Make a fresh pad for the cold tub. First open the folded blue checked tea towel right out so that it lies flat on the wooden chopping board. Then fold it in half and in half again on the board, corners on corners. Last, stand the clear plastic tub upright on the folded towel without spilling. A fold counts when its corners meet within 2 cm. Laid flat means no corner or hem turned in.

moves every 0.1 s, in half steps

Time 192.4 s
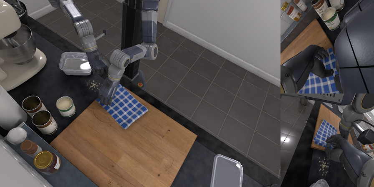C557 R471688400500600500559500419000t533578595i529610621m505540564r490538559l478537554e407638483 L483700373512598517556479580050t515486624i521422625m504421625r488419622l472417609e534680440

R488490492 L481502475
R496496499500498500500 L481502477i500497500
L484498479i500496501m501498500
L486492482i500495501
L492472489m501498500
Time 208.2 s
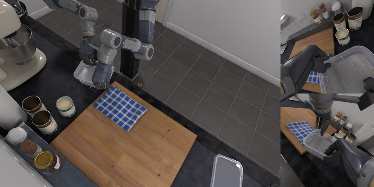C557 R465681409523596484476489403000t516539623i521552626m505552625r488553620l473554609e398647492 L472682376492599509524493597000t515461623i521449626m503449623r488453622l473451609e528678438

R569500449502516500500e579482437 L549496441498516500500
R567498448502518500500e584482442 L547494442498516502500
R567498448500518500500e589480447 L545494442496516503500
R567498448500516500500 L545494442496516501500
R567498448502516500500 L546494444496516501500
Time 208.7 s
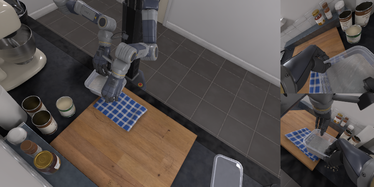C557 R481681395520596481463489408000t516539623i521552626m505552625r488553620l473554609e421642478 L484682361492599510537493593000t515461623i520449625m504450623r488453622l473451609e534673432

R565498448502516500500t504534481r501497499l500498499 L544494446496516501500
R562498453502516500500 L541496449498514500500
R556498456502514498500 L538494454498512502500
R546500466502512498500 L531498463496512503500
R534506477502508500500 L522504475496510501500
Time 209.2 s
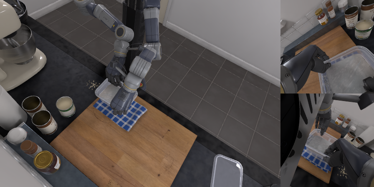C557 R498682380517596478450490414000t515538623i521552626m505552625r488553620l474554609e449637473 L496682346494599511550494586000t515461623i520449625m504450623r488453622l473451609e538666426

R522514487500506500500 L513512485
R511524496 L507518493498502500500
R506526501502502498500 L504522497
R503522504 L502518500
R501516504 L500512500
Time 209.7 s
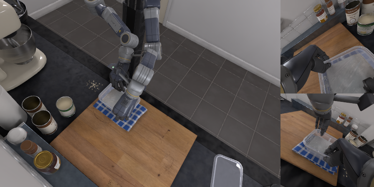C557 R502687377516596477447489416000t515539623i521552626m505552625r488553620l474553608e459636474 L499687343494599511553494585000t515461623i520449625m503449623r488453622l473451609e538666426

R501512506 L500508502498502502500t503465481
R499510506 L499508504
R500508508 L499508504498500500500
R500506508 L499504504
R499502506
